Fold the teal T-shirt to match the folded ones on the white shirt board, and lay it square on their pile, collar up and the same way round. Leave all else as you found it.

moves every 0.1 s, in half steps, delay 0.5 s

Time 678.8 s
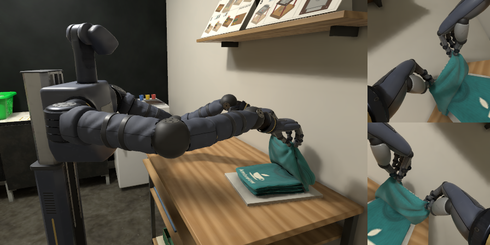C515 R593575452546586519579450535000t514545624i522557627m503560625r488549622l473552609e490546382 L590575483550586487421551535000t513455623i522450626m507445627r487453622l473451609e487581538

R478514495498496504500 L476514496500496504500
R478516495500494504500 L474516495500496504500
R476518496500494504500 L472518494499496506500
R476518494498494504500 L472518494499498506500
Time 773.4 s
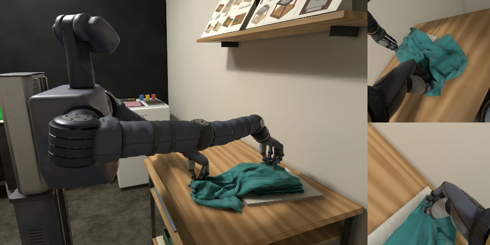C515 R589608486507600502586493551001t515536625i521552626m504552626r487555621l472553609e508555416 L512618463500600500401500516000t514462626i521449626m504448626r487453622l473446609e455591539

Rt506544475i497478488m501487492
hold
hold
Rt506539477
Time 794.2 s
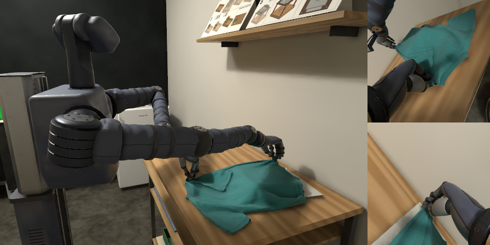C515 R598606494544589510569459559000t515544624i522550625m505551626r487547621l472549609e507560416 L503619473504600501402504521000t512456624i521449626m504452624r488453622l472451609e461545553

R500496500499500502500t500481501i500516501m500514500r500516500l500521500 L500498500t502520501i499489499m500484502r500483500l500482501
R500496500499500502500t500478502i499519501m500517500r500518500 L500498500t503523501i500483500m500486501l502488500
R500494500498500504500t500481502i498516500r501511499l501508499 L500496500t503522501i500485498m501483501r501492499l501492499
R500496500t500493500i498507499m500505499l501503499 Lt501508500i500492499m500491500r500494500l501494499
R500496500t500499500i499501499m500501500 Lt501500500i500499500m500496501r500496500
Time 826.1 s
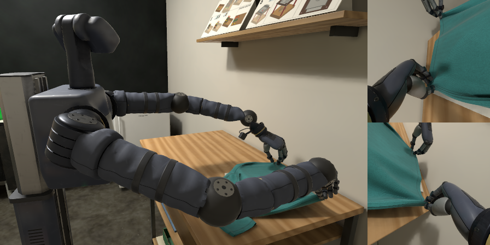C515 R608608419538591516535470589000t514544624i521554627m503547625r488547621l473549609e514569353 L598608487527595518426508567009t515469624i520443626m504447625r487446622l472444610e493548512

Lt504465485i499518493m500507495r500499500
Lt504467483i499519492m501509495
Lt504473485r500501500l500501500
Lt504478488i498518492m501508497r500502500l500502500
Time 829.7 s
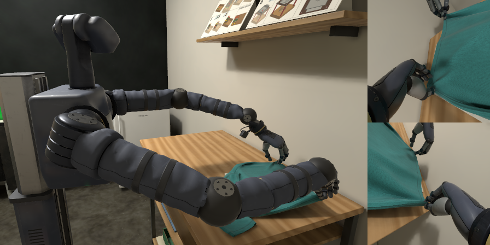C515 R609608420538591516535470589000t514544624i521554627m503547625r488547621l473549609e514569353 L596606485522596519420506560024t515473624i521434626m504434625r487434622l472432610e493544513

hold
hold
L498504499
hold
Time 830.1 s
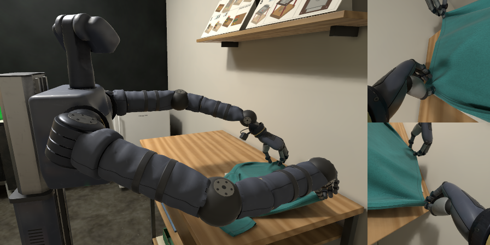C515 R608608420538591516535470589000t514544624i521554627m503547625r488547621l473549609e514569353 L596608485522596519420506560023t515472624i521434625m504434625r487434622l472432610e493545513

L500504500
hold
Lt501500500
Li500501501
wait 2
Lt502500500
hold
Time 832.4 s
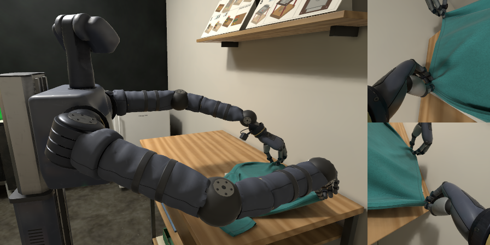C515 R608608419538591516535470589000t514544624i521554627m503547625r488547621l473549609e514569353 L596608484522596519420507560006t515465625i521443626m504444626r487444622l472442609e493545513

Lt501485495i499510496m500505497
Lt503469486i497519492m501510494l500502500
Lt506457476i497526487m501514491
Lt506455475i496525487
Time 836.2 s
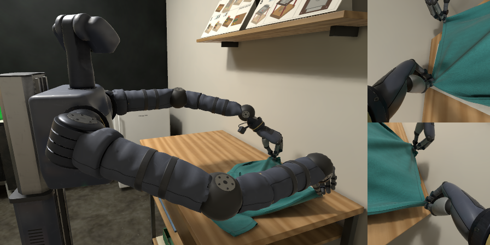C515 R609606425538591516535470589000t514544624i521554627m503547625r488547621l473549609e516568357 L595603490523596517422508562000t514456624i522447626m503457623r487453622l472451609e491544518

R499500517 L495506517
R500500515500498500500 L494506519
R500502515 L495504517498502499500
R501500513 L495504515
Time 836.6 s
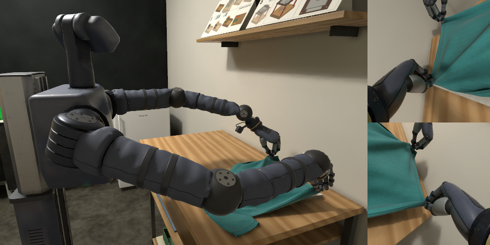C515 R609606428538591516535470589000t514544624i521554627m503547625r488547621l473549609e516567360 L594603493525596516423509563000t514456624i522447626m503456623r487453622l472451609e489544521

R501500513499498497500 L495504515500502500500
R502500512 L496504514
R500502511 L497504512498502499500
R500502509 L496504509
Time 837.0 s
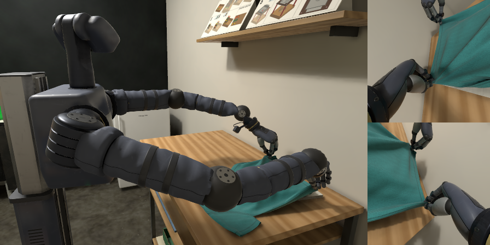C515 R610606432539591516533470589000t514544624i521554627m503547625r488547621l473549609e517567363 L593605497526596515424510564000t514456624i522447626m503456623r487453622l472451609e488546524

R499502508 L496504509
L498502506501502498500
L499500502
L500498500500500500500
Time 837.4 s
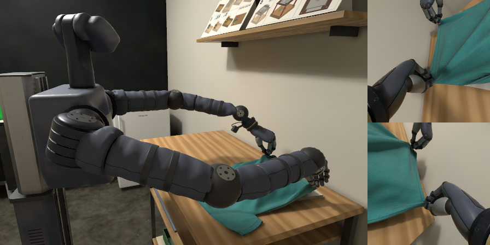C515 R610606435539591516532470590000t514544624i521554627m503547625r488547621l473549609e517567366 L592606500526596514425511565000t514456624i522447626m503456623r487453622l472451609e487547526

hold
hold
hold
L501494498503500499500
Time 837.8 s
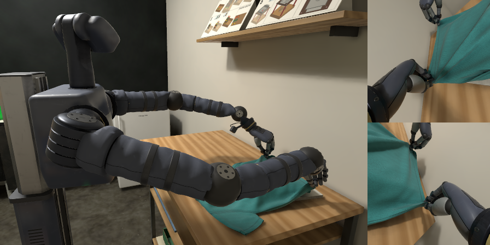C515 R610607436539590516532470590000t514544624i521554627m503547625r488547621l473549609e517567366 L592606502527595513426512566000t514456624i522447627m503456623r487453622l472451609e486548527

L499486497
L500482496504500500500
L500480496505500498500
L501480492505500498500
L501480492507498499500
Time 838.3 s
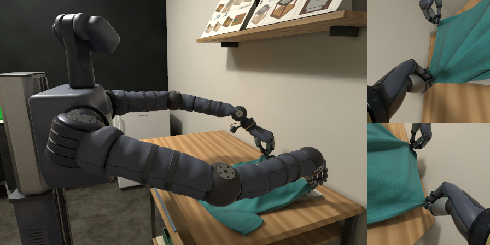C515 R610607436539590516532470590000t514544624i521554627m503547625r488547621l473549609e517567366 L592606502527595514426511566000t514456624i522447627m503456623r487453622l472451609e486547527

L502484486507500499500
L503486484507500499500
L503486482509498500500e510472482
L505486478509498500500
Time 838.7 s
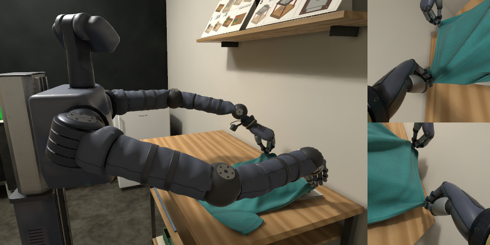C515 R610607436539590516532470590000t514544624i521554627m503547625r488547621l473549609e517567366 L592602501528594517426510566000t514456624i522447627m503456623r487453622l472451609e486544527

L506488472509498500500
L506490470509498500500
L505494467511498500500
L506496470511498500500
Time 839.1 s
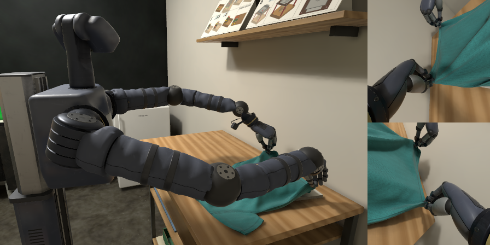C515 R610607436539590516532470590000t514544624i521554627m503547625r488547621l473549609e517567366 L592599498528593522425507566000t514456624i522447627m503456623r487453622l472451609e487539525

L506502470509498500500
L504506471509498500500
L503510473509498500500
L505510474508498501500
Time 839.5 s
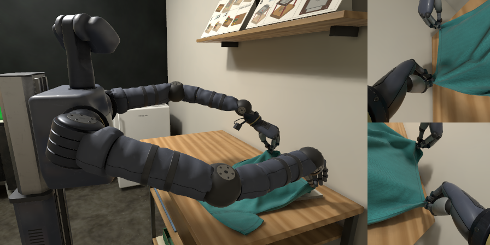C515 R610607436539590516532470590000t514544624i521554627m503547625r488547621l473549609e517567366 L594596492528591530424502565000t514456624i522447627m503456623r487453622l472451609e490535519

L505512474508498501500
L503512477508500501500
L500514480508500501500
L501514483506500501500
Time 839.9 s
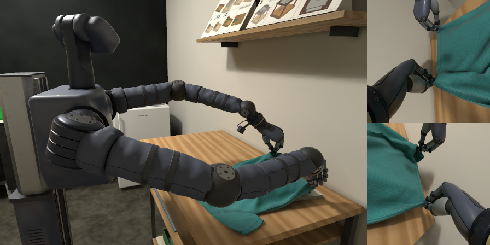C515 R610607436539590516532470590000t514544624i521554627m503547625r488547621l473549609e517567366 L595597486528589536423498564000t514456624i522447627m503456623r487453622l472451609e492534513

L500516485506498502500
L499516487
L500516489504500502500
L501512492504500500500
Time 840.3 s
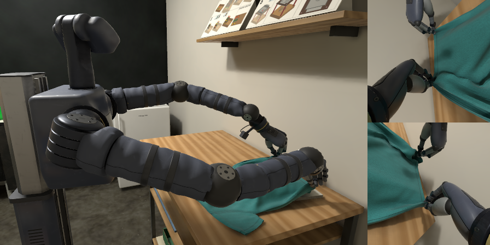C515 R610607436539590516532470590000t514544624i521554627m503547625r488547621l473549609e517567366 L596600481526587542423493563000t514456624i522447627m503456623r487453622l472451609e494535507

L501508494
hold
hold
hold
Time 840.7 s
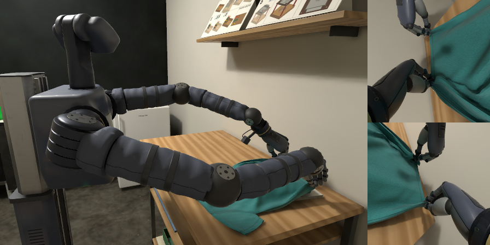C515 R610607436539590516532470590000t514544624i521554627m503547625r488547621l473549609e517567366 L596603479525586544423490562000t514456624i522446627m503456623r487453622l472451609e496537503

L498494506497500501500
L498486510496502500500
L498482514494502499500
L497482516493502497500
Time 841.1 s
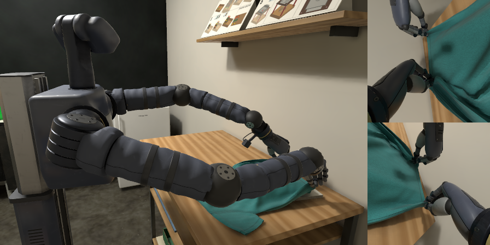C515 R610607436539590516532470590000t514544624i521554627m503547625r488547621l473549609e517567366 L596605478525585546423489562000t514456624i522446627m503456623r487453622l472451609e496538502

L498480519493500497500
L498480519492500499500
L498484519491502500500
L496486520489502500500
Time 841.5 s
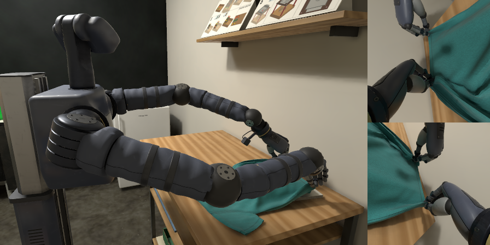C515 R610607436539590516532470590000t514544624i521554627m503547625r488547621l473549609e517567366 L595602479525586543423491563000t514456624i522446627m503456623r487453622l472451609e495537505

L496490524490502498500
L495492526490502498500
R500500500 L494496528490502498500
R500500500500498500500 L495500531489502500500
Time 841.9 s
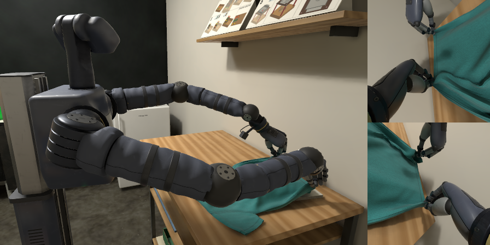C515 R610607436539590516532470590000t514544624i521554627m503547625r488547621l473549609e517567366 L595598484527589537424496565000t514456624i522447627m503456623r487453622l472451609e493536511

R500502500 L495506533491502500500
R500502500498498499500 L494510534491502500500
R500504500 L492510534491502500500
R498502499 L493510532491502500500
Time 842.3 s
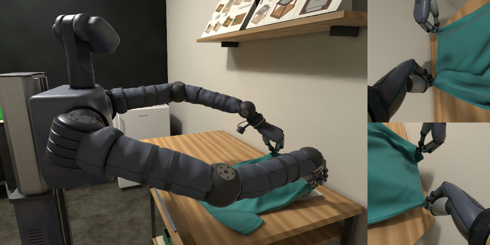C515 R610607436539590516532470590000t514544624i521554627m503547625r488547621l473549609e517567366 L594597489529591530425502566000t514456624i522447627m503456623r487453622l472451609e491537518

R498504499500498500500 L493512525491502500500
R498506499 L496512520491500500500
R498512504500498500500 L497514516491500500500
R498514506500496500500 L498514514493500501500
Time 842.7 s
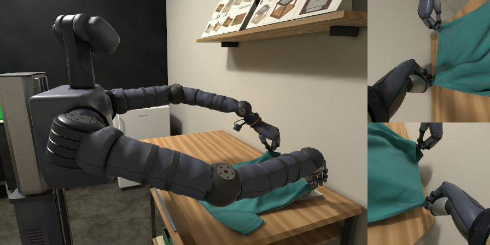C515 R610607436539591516531471591000t514544624i521554627m503547625r488547621l473549609e517568367 L593599495529593524425506566000t514456624i522447627m503456623r487453622l472451609e488540524

R498518506499496502500 L498516510495500502500
R498518506499496502500 L498512506495500502500
R498516504 L498510504495500502500
R499514502502498501500
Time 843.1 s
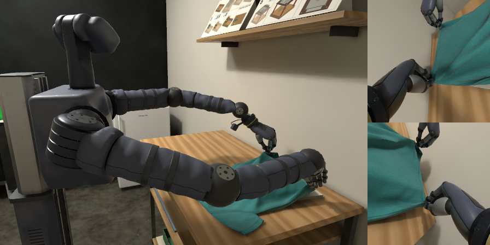C515 R610609436539590516530471591000t514544624i521554627m503547625r488547621l473549609e517568368 L592601499529594518426510566000t514456624i522447627m503456623r487453622l472451609e486545527

R497512501502498501500 L500500500
R497512501500498500500
R498510499500498500500 L501500498
R498508499500498500500 L502500496
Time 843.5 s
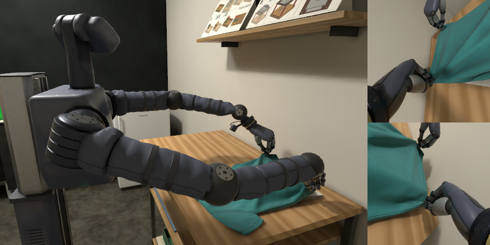C515 R609613437538591517527471592000t514544624i521554627m503547625r488547621l473549609e517569370 L592604501527595514426512566000t514456624i522447627m503456623r487453622l472451609e486548527

R498508499500498500500
R498508499 L500500496
hold
hold
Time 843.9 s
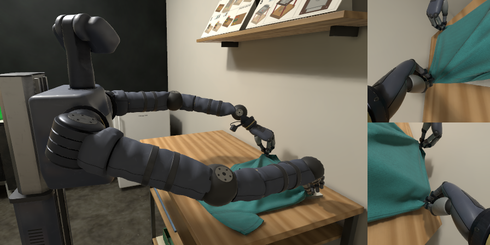C515 R609615438537591518526471592000t514544624i521554627m503547625r488547621l473549609e516571372 L592604501527595513426512566000t514456624i522447627m503456623r487453622l472451609e486548527

hold
hold
hold
Rt505533481i498477489m502492494r500502500l499501500
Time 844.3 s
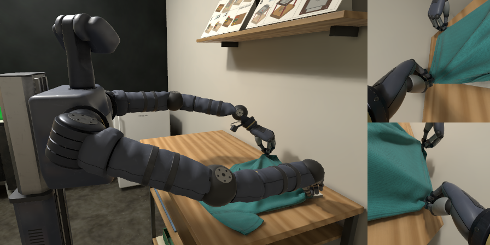C515 R608617437537591519525471592000t514544624i521554627m503546625r488547621l473549609e516571372 L592605500527595514426512566000t514456624i522447627m503456623r487453622l472451609e486548527

Rt503514493i499493497m501503498r499509501l499506501
R500498500t501491500i500507499m500515500r499520502l499516501
Rt501481501i500513499m500518500r500516501l500518500
Rt500478502i500514499m501519501r501508499l500511500
Rt500485501i500509499m501510500r501505499l501507499
Rt500496500i500502499m501503500
Rt500501500i500499500
hold
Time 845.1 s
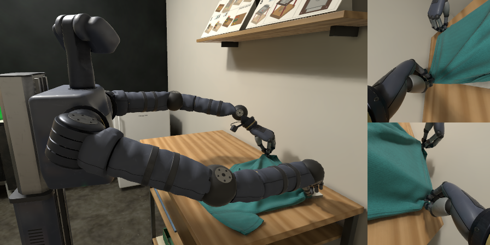C515 R608616437537591519525471592014t515534624i521563626m503562625r487564623l472565610e516571372 L592605500527595514426512566000t514456624i522447627m503456623r487453622l472451609e486548527

R501500498i500499500
R501498498i500499500
R501498498
R499498497
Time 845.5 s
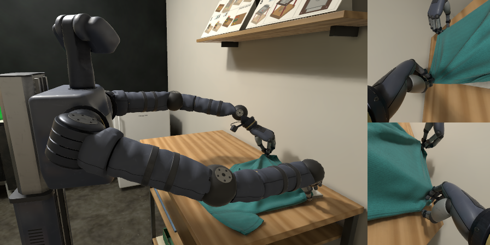C515 R609616437537591519525471592028t515525624i521568625m504568625r488568622l472570609e516571372 L592605500527595514426512566000t514456624i522447627m503456623r487453622l472451609e486548527

hold
hold
hold
R499488497t500497500i500503500m500503500r500503500l500503500
R498478495501500503500
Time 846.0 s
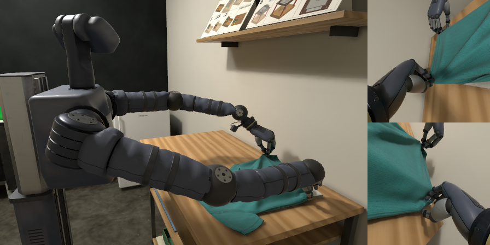C515 R609616437537591519525471592026t515526625i521567625m504568625r488568622l472570609e516571372 L592605500527595514426512566000t514456624i522447627m503456623r487453622l472451609e486548527

R497470492m500502500
R494470493498498504500
R494470493498500504500
R492468492e504484476
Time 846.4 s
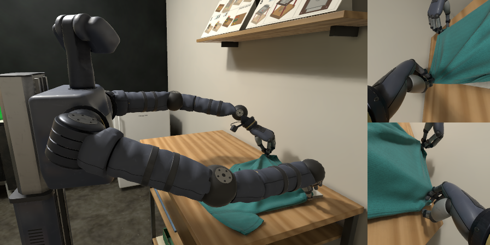C515 R608616437537591519525471592027t515526625i521567625m504568625r488568622l472570609e516571371 L592605500527595514426512566000t514456624i522447627m503456623r487453622l472451609e486548527

R488470493500500504500e501482472
R485470494501500507500
R480470496501500507500
R476468496501502507500
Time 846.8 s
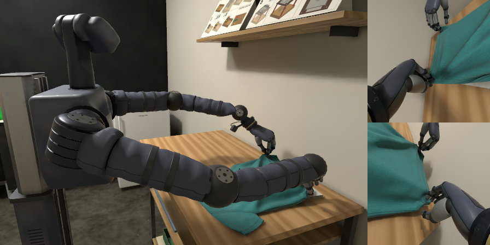C515 R608610435535592519525472592032t515523625i521570625m504570625r488571622l472572609e517568368 L592605500527595514426512566000t514456624i522447627m503456623r487453622l472451609e486548527

R469470495501502507500
R465470496501502507500
R460472496501502507500
R457474499501502507500
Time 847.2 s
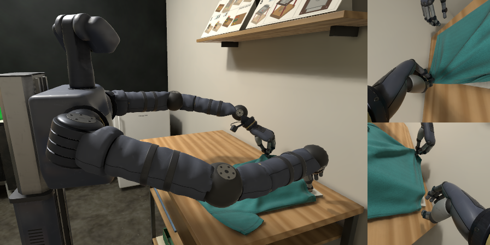C515 R605603434532593519527472592032t515523625i521570625m504570625r488571622l472572609e517565362 L592605500527595514426512566000t514456624i522447627m503456623r487453622l472451609e486548527

R454478500501502507500
R454480500500502509500
R454486500500502509500
R455490502501502507500e494490473
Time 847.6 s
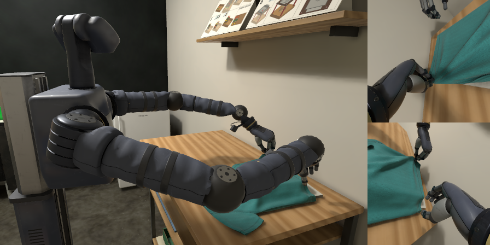C515 R598597433528594519530473592032t515523625i521570625m504570625r488571622l472572609e516564354 L592605500527595513426512566000t514456624i522447627m503456623r487453622l472451609e486548527

R457494503501502507500
R456494505500502509500
R456496505500502509500
R456496507501502507500
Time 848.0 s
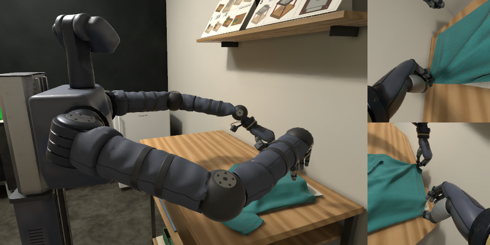C515 R588593433523595519533474591032t515523625i521570625m504570625r488571622l472572609e514562346 L592605500527595513426512566000t514456624i522447627m503456623r487453622l472451609e486548527

R457496508501504507500
R457496510499502506500
R459496508499502506500
R461496509499502506500
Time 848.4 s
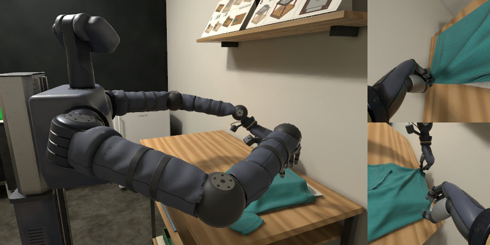C515 R578591434518596519536475590032t515523625i521570625m504570625r488571622l472572609e512561341 L592605500527595514426512566000t514456624i522447627m503456623r487453622l472451609e486548527

R461496509499502506500
R461496509501502507500
R465498511e497496492
R467500512500502504500e500492496
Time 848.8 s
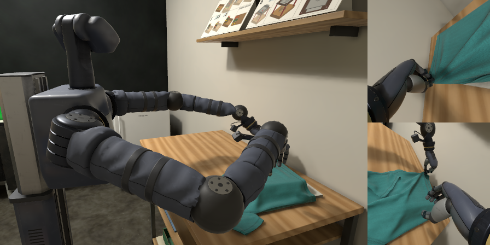C515 R569591435514597519539477589032t515523625i521570625m504570625r488571622l472572609e511561338 L592605500527595514426512566000t514456624i522447627m503456623r487453622l472451609e486548527

R469498511500502504500
R470500509500502504500
R473500508500502504500
R477500508
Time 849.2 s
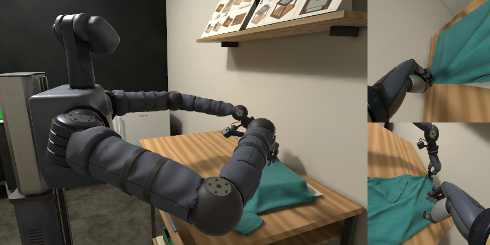C515 R561590437510598519542478588032t515523625i521570625m504570625r488571622l472572609e510560337 L592605500527595513426512566000t514456624i522447627m503456623r487453622l472451609e486548527

R487498505
R495500502499500502500
hold
hold
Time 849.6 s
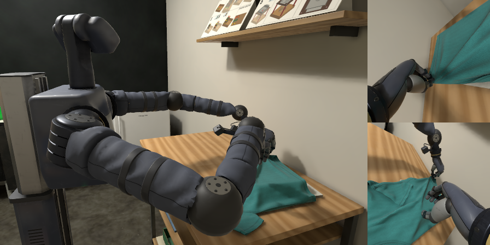C515 R553590440507598519544480588032t515523625i521570625m504570625r488571622l472572609e510560336 L592605500527595514426512566000t514456624i522447627m503456623r487453622l472451609e486548527

R497502503501504498500t500496500i500504500m500504500r500504500l500504500
R491502505502510496500t500494500i500506500m500506500r500506500l500506500
R489504506500514496500
R487506505500516496500l500503500
